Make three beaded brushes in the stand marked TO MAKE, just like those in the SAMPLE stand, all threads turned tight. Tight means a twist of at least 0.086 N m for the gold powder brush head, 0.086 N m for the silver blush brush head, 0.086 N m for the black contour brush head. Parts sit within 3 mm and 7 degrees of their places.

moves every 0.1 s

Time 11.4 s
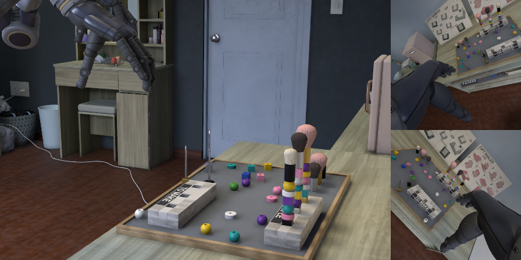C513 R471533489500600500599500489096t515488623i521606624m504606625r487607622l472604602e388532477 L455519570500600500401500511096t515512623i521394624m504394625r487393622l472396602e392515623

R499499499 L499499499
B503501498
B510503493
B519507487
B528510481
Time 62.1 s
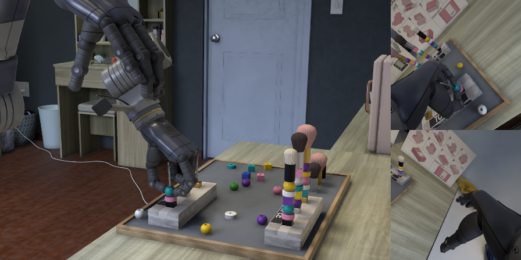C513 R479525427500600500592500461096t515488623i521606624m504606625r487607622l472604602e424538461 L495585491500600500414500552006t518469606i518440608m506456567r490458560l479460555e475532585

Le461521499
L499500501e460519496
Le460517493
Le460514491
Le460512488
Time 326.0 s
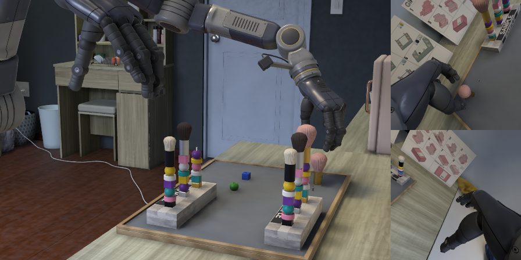C513 R480525427500600500592500461096t515488623i521606624m504606625r487607622l472604602e425538460 L573573544500600500445500583046t515484624i523423625m507423625r490459566l479461559e494504602

hold
L499499500500500500500
hold
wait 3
L499498499
hold
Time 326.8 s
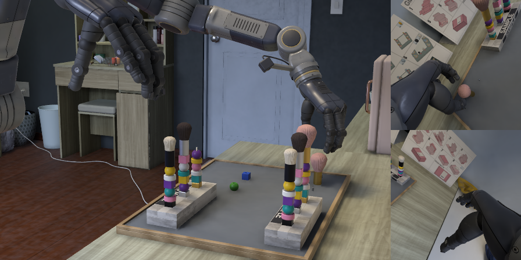C513 R479525427500600500592500461096t515488623i521606624m504606625r487607622l472604602e424538460 L573573544500600500445500583046t515484624i523423625m507423625r490459566l479461559e494504602

hold
hold
L498507500
L498516500e501505492
L498518499e501506490
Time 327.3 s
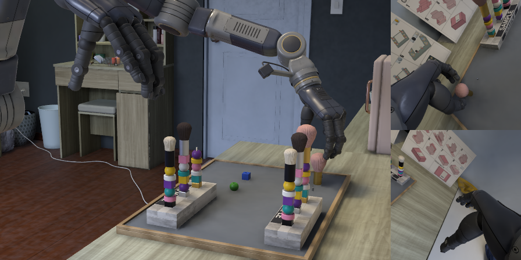C513 R479525427500600500592500461096t515488623i521606624m504606625r487607622l472604602e424538460 L573578544500600500445500583046t515484624i523423625m507423625r490459566l479461559e494505600

L499514499e501506491
L499508500e501504494
hold
hold
hold
Lt500495500i500505500m500505500
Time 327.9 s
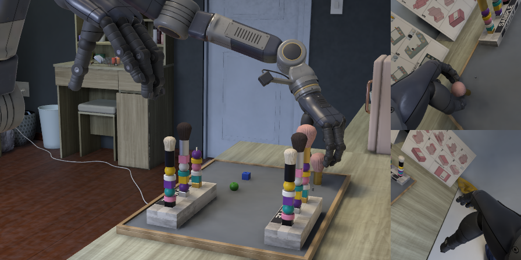C513 R479525427500600500592500461096t515488623i521606624m504606625r487607622l472604602e424538461 L573581544500600500445500584046t515483624i523423625m507423625r490459566l479461559e494507598

hold
Lt500495500i500505500m500505500
Lt500496500i500505500m500505500
Li500505500m500505500
Lt500497500
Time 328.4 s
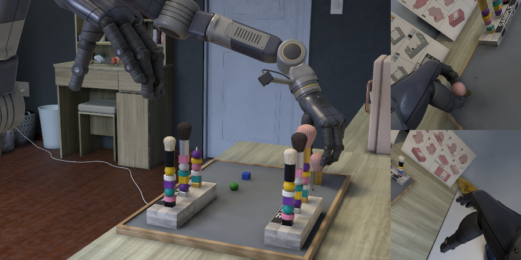C513 R479525427500600500592500461096t515488623i521606624m504606625r487607622l472604602e424538461 L573581544500600500445500584032t515478624i523431625m507430625r490459566l479461559e494507598

Lt499500500i500501500m500501500
Lt500493499i500502499m499503499r500500499l500500499
Lt501486497i500505499m499506498r500500497l501500497
Lt502483496i499507498m499507497
L498498499i499508498m500507497r500500497
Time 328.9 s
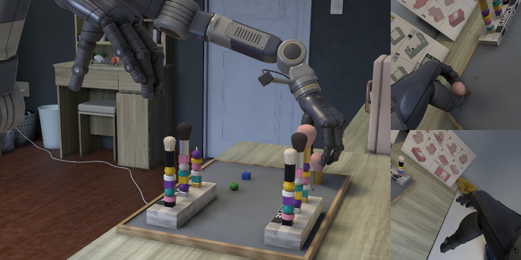C513 R479525427500600500592500461096t515488623i521606624m504606625r487607622l472604602e424538461 L573581544500600500445500584028t515475624i524432625m506432625r490459563l479461557e494507598

L498497499i499509498m500509497r500500497l501500498
L498491499t501486497l500500498
L496483499m500508498r500500497l500500498
L488477497500497500500m500507498l500500498
L475473491500492500500t501487497i499506499r500499497l500499498
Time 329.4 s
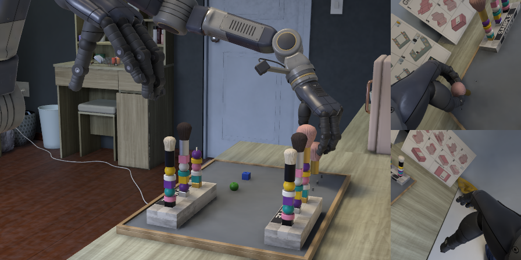C513 R480525427500600500592500461096t515488623i521606624m504606625r487607622l472604602e424538461 L571575543500600500444500583028t516475624i524433625m506433625r491460559l479461554e493505603

L464472487500488500500t500488497m500506498l500499498e489481532
L457473484500487500500t500489498i499505499m500505499l500499498
L455475482499486500500t500490498r499499498
L454477481499486501500t500491498l500499499
L454479482500486501500t501492498i499504499m500504498r499499499
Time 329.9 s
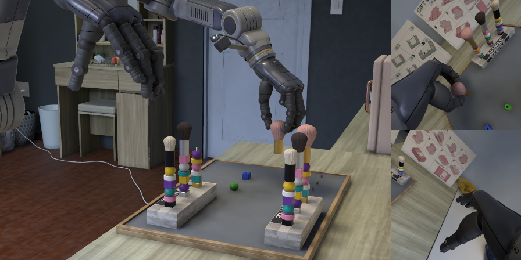C513 R479525427500600500592500461096t515488623i521606624m504606625r487607622l472604602e425538460 L547560534500600500424500565028t515476624i524433625m506432626r490458556l478459551e487497617

L454480482500486501500r500499499
L454480482500485500500t501493499m500504499
L454481482500485500500t501491498m500504499r500499500
L454482482500486500500t501488498i499505499m500505499
L454483482500486500500
